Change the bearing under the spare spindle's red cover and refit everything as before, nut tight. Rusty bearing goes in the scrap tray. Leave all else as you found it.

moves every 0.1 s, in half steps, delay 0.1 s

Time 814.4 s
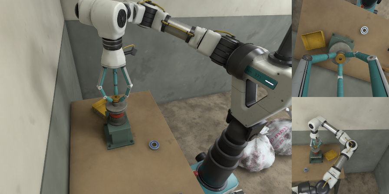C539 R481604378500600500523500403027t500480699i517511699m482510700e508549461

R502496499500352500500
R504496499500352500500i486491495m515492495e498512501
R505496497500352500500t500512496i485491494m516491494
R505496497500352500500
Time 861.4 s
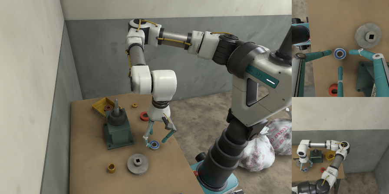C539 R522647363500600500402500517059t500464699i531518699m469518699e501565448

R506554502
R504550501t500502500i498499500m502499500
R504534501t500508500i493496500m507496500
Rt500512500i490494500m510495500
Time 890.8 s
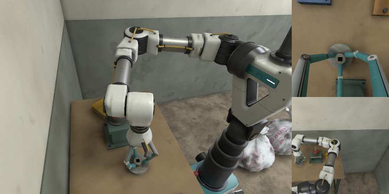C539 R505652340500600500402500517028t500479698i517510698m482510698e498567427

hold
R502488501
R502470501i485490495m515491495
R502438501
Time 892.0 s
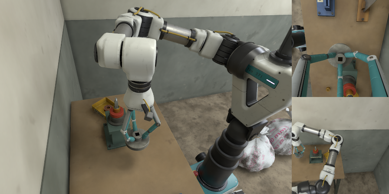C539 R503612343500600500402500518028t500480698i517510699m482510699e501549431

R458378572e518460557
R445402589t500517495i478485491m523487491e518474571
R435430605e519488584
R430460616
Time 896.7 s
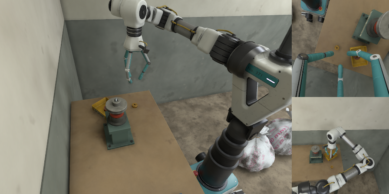C539 R496612422500600499402500483045t500471699i525515699m475514699e533562499

R510640517502476501500
R508636510500478500500
R505614503500484500500
R503586503
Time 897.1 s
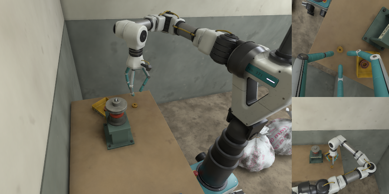C539 R497635426500600500405500469045t500471699i525515699m475514699e539568504

R504550501499496502500
hold
hold
hold
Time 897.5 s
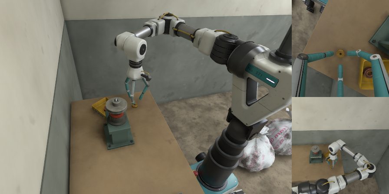C539 R498647427500600500406500465045t500471699i525515699m475514699e540570504

hold
R503508497
R503522497
R502540499
R501548498
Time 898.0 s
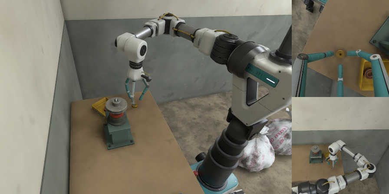C539 R498648426500600500406500465045t500471699i525515699m475514699e540570504

R502544499
R502534499t500502500i498499500m502499500
R502520499t500507500i493496500m506496500
Rt500500501i499499500m501499500
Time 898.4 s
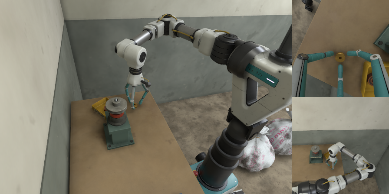C539 R498656426500600500406500465044t500472699i525514699m476514699e539571504

Rt500505499i493496498m507496498
Rt500502500i499499500m501499500
R502498501t500504500i497498501m503498501
Rt500503501i498499501m502499501
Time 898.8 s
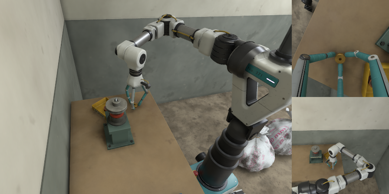C539 R498657426500600500406500465030t500477699i518511698m482511698e539571504

Rt500504500
Rt500506499i493496498m507496498
Rt500511496i485491495m515491495
Rt500515495i479488492m520488492
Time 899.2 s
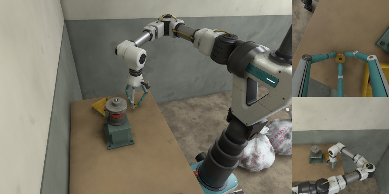C539 R497657426500600500406500465027t500480699i517510699m483510699e539571504

R502500499t500515495
Rt500514495
hold
hold
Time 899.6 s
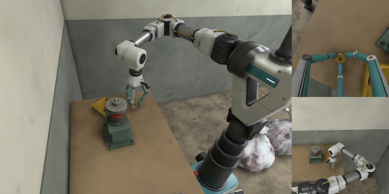C539 R497657426500600500406500465025t500481698i516510699m484510699e539571504

R502482499
R502460499
R502422499500494500500
R503392497500488500500
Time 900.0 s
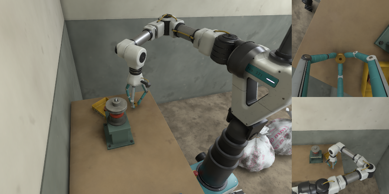C539 R497654426500600500406500465025t500481698i516510699m484510699e539571504

R502368494500482500500
R501358490500480500500
R498354485500478500500
R497356479501478498500
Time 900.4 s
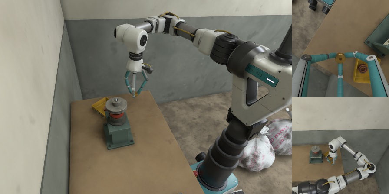C539 R497634426499600500410499457025t500481698i516510699m484509699e539569504

R492358469501478498500
R489362456501478498500
R481372439502478501500
R477384422502478501500
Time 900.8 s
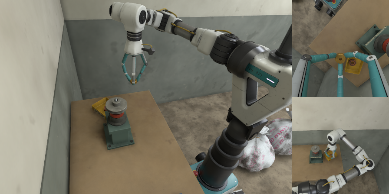C539 R495611421500600500416500446025t500481698i516510699m484509699e533564499

R470410401502478501500
R465434383500480500500
R462462372500480500500
R459480365499478502500
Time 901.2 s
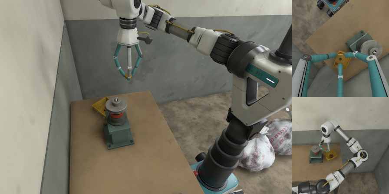C539 R490597405501600500423501436025t500481698i516510699m484509699e519558484

R459498367499478502500
R461510374499480502500
R470524403499484502500
R482532437499488502500t500513496i481488492m520489492
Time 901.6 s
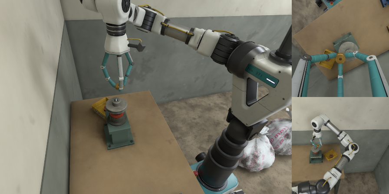C539 R483597383501600501431501427025t500481698i516510699m484510699e508555464

R492528469
R499514489498496501500
Re515450514
hold
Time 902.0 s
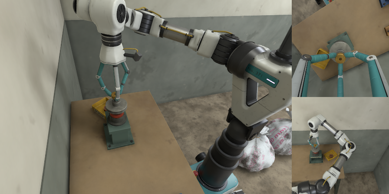C539 R481601378500600500435500424025t500481698i516510699m484510699e505556458

Re515446514
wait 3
R504496499
Re515444512
Re515444512
Re515444512
Re515446512
Re515446512
Re515446512
hold
hold
R504504499
R504512499e504498509
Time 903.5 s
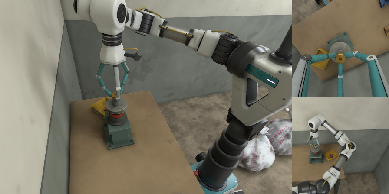C539 R481601378500600500435500424025t500481698i516510699m484510699e505557458

R504518499e505496512
R504518501e507492514
R504512499
hold
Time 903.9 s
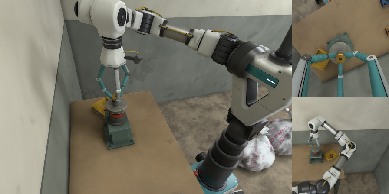C539 R481604378500600500435500424025t500481698i516510699m484510699e506556459

hold
hold
R502502499500546500500
R502502499500590500500
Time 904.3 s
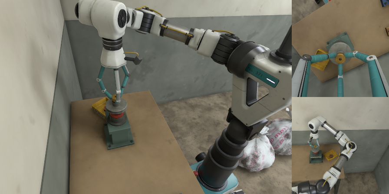C539 R481604378500600500435499424025t500481698i516510699m484510699e506555460

R504502499501628498500
R504502499501642498500e501496502
R504500499501646498500
R504500499502648501500t500512497i480489492m520488492
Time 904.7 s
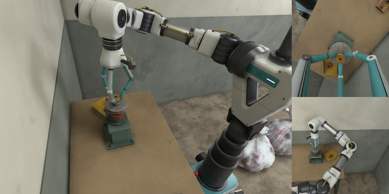C539 R481604378500600500404500472025t500481698i516509699m484510699e506555460

R504500499500646500500
R504502499500646500500e503492505
R504502499500646500500
R504500499500648500500
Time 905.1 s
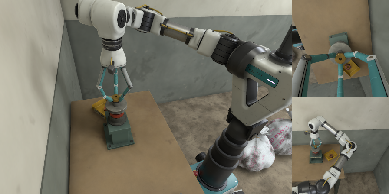C539 R481604378500600500414500551025t500481699i517509699m484510699e506554460

R504502499500648500500
R502502499500646500500t500513496i479490492m518488492
R502502499500646500500e501496504
R502500499500646500500
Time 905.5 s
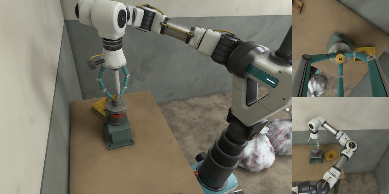C539 R481604378500600500479500598025t500481699i517509699m485510698e507552460

R502500499500648500500
R504500499500648500500e505494505
R502500499500648500500
R502500499500646500500
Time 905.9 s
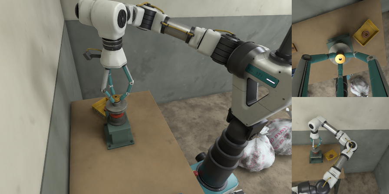C539 R481604378500600500557500582025t500481699i516510698m484509698e507551461

R502502499500646500500e503492503
R502500499500646500500
R502500499500646500500
R502500499500646500500
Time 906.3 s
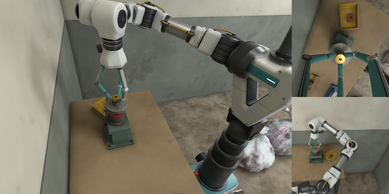C539 R481604378500600500599500514025t500481699i516510698m484509698e508549461

R502500499501646498500e503492503
R502498499500646500500
R502496499500646500500
R504494499500644500500
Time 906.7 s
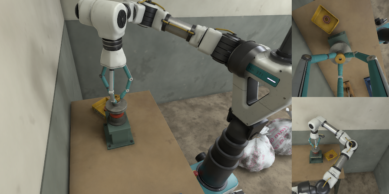C539 R481604378500600500578500437025t500481698i516510698m484509698e508548461

R502494499500644500500e505488503
R502492499500638500500
R504492499500600500500
R504492499500556500500
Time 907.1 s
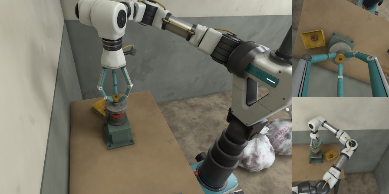C539 R481604378500600500508500400025t500481699i516510699m484509698e509546461

hold
hold
hold
hold
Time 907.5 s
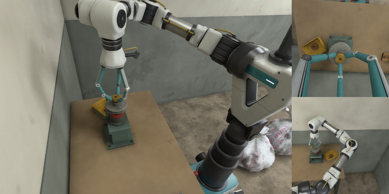C539 R481604378500600500484500401025t500481699i516510699m483509698e509545461

R504496499500496500500t500507499i490494497m510494497
R504498499500486500500t500499500i500500501m501500500
R504498499500452500500i501500500m499500500
R502500499500412500500t500499499i501501499m499501499
R502500499500378500500t500498499i502501499m499501499
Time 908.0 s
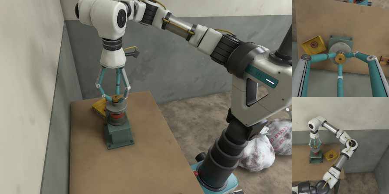C539 R481604378500600500498500400029t500479699i517511699m481509699e509545461

R502500501500362500500t500498500i503501500m499502500e498512501
R502498501500356500500t500498500
R502498499500354500500t500498501i503501501m498502501
R502498499499352502500t500498501
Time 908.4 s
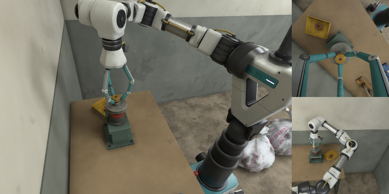C539 R481604378500600500567500426034t500476698i520512699m480511699e508547461

R502498499499352502500t500498501m498501501e498512501
R504496499499352502500i502501500
R504498499500352500500m499501500
R504498499500352500500
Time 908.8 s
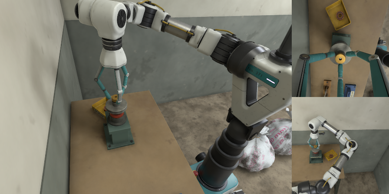C539 R481604378500600500600500500038t500474700i522513699m478513700e508549461

R502500499500354500500e499512498
R502498499500354500500
R504496499499352502500
R502496499499352502500
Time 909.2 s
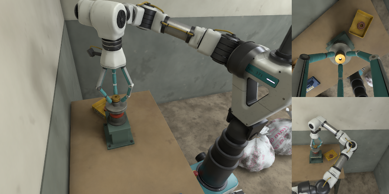C539 R481604378500600500568500574039t500474700i523513699m478513700e507551460

R502498499500352500500e498506501
R502498499500352500500
R502498499500352500500
R504496499500352500500
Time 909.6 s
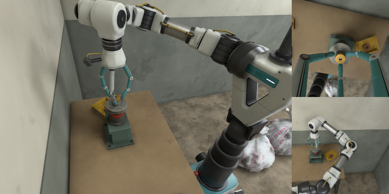C539 R481604378500600500491500600039t500474700i523513699m478513700e507552460

R504498499500354500500
R502496499500354500500e499506502
R502498499500352500500
R502498499500352500500
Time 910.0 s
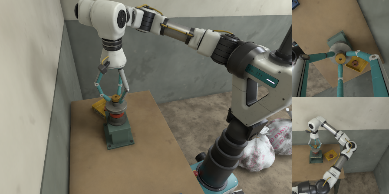C539 R481604378500600500420500561039t500474700i523513699m478513700e506554460

R504498499500352500500
R504498499500352500500
R502496499500352500500t500503500i498499500m502498500e499508502
R502496499500352500500t500505500i496497500m504497500
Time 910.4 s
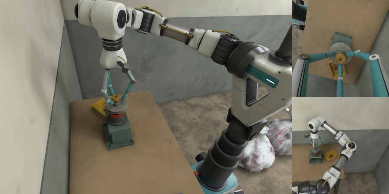C539 R481604378500600500402500482039t500474700i523513699m478513700e506555459

R502498499500368500500t500505500m504497500
R502500499500446500500t500505500i496498500m504498500
R502498499500536500500t500501500i499500500m502499500
R502496499500606500500t500506498i492496498m509496497e503494505
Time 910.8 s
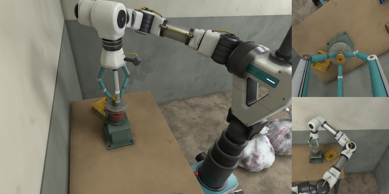C539 R481605378500600500429500430029t500480700i518511699m481510700e506556459

R504496499500638500500t500511496i487493495m513492495
R502498499500646500500t500510497i488494496m511492496
R502498499499648502500t500510496i487493495m513491495
R502496499500648500500t500511497i486492495m514490495e503494505
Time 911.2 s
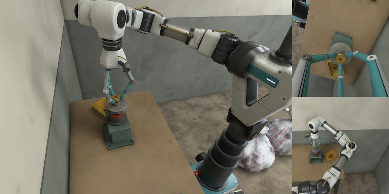C539 R481605378500600500400500496026t500481699i517510699m483510699e506555460

R502496499500648500500t500510497i488493495m513491495
R504496499500648500500i488493496
R504496499500648500500
R504496499502648501500e503492505
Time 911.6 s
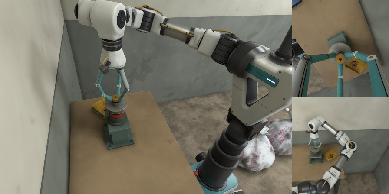C539 R481605378500600500430500571026t500481699i517510699m483510699e506554460

R504496499500648500500
R504496499500648500500
R502496499500648500500
R504496499500648500500e503492505
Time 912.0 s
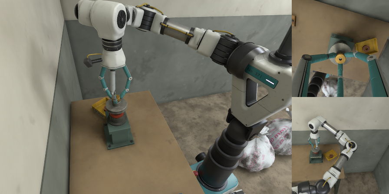C539 R481605378500600500506500600026t500481699i517510699m483510699e507552460

R504496499502650501500
R504496499502650501500
R504498499500648500500e505490503
R502496499500648500500t500512496i486493495m512491495
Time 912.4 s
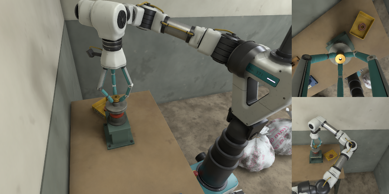C539 R481605378500600500578500562026t500480699i517509699m483509699e507551460

R502496499500648500500t500510497i487493496m511491496
R504496499500648500500
R504496499500648500500
R504496499500648500500e505490505
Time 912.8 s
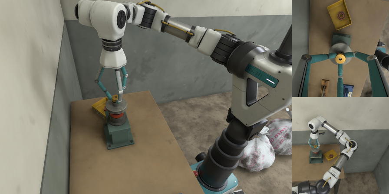C539 R481605378500600500599500484026t500480699i517509699m483509699e507549461

R502496499500648500500
R502496499502648501500
R502496499500648500500t500508498i491495497m510494497
R502496499500650500500t500503499i497498499m503498499e505486503
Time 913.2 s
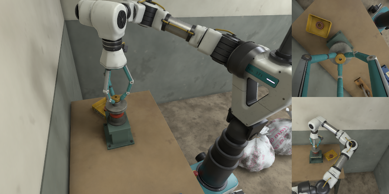C539 R481605378500600500555500416026t500480699i517510699m482509699e508547461

R502496499500642500500t500499500i501500500m499500500
R504496499500602500500t500499500i501501500m498500500
R504498499500556500500t500498500i501501500m498500500
Rt500498500i501501500m498501500
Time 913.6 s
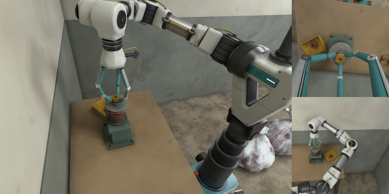C539 R481605378500600500486500401030t500478699i519510699m481510699e509545461

R502498499500506500500t500497500i502502500m498501500
Ri503502500m498502500
Rt500498500
Ri502501500
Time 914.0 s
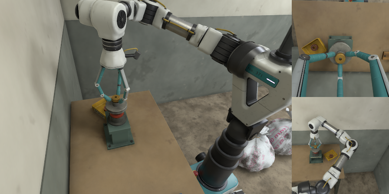C539 R481605378500600500481500402036t500475699i521512699m478512699e509545461

R504498499500474500500m499501500
R504498499500430500500t500499500
R504498499500388500500
R502498499500364500500
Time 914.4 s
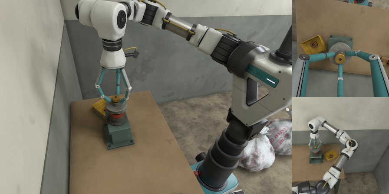C539 R481605378500600500501500400039t500474699i523513699m477513699e509545461

R502498499500356500500
R502498499499352502500e498508499
R502498499499352502500
R504496499499352502500
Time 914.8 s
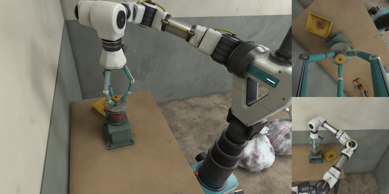C539 R481605378500600500573500432040t500474699i523513699m477513699e508548461

R504498499500352500500
R502498501500352500500
R502496501500352500500
R502496501500352500500e499510502
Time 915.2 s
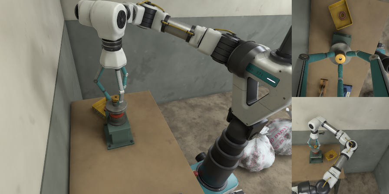C539 R481605378500600500600500508040t500474699i523513699m477513699e507549461

R502496499499352502500
R503498497499352502500
R503498497499352502500
R504498499500352500500e498508501
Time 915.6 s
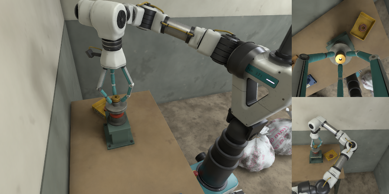C539 R481605378500600500561500579040t500474699i523513699m477513699e507551460

R504498499500352500500
R504498499500352500500
R504498499500352500500
R502498501500352500500
